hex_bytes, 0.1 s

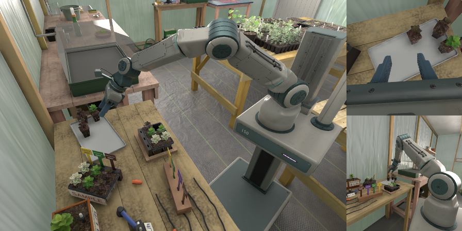R -295 519 678, -59 79 -15, -27 -2 96, 49. Camera 682, 1 63 78, 100 -1 0

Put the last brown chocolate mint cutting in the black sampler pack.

8978458CB78281A8C08E9
